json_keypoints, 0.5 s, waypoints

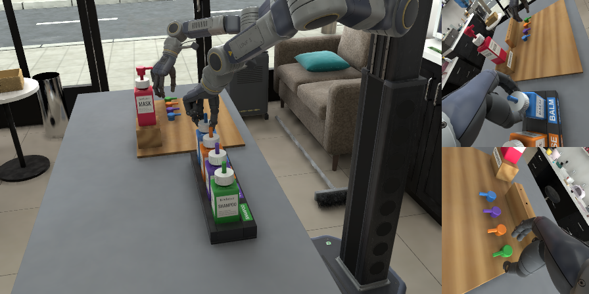R 495 -526 57, 0 0 -100, 74 68 0, 53, tips 15 13 124, 24 81 125, 6 81 125, -10 40 66, -22 39 59. L 462 10 147, 0 0 -100, -41 91 0, 34, tips 15 -22 124, 24 -71 125, 6 -71 125, -10 -41 58, -21 -40 52. Base. Camera 683 1043 627, -22 -86 -46, -96 26 -3
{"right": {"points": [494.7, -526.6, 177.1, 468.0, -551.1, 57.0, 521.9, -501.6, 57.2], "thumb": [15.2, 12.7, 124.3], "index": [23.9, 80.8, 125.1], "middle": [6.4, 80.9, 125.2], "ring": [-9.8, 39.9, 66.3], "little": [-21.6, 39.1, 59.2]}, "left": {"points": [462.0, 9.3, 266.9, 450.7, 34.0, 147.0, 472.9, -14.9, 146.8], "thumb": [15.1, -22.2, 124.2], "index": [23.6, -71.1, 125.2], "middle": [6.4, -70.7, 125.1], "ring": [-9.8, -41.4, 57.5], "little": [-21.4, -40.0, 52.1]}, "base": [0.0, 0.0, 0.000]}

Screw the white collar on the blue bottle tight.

{"right": {"points": [494.0, -526.2, 177.6, 467.5, -550.9, 57.5, 521.2, -501.1, 57.7], "thumb": [15.3, 12.8, 124.3], "index": [23.9, 80.5, 125.1], "ring": [-9.8, 39.9, 65.7], "little": [-21.4, 39.0, 59.2]}, "left": {"points": [461.2, 10.2, 266.9, 463.9, 28.9, 146.8, 459.0, -9.9, 147.0], "thumb": [16.1, -42.6, 119.3], "index": [22.8, -59.2, 122.5], "middle": [6.3, -60.6, 122.0], "ring": [-9.8, -42.3, 56.0], "little": [-21.8, -42.1, 51.0]}, "base": [0.6, 0.5, 0.000]}
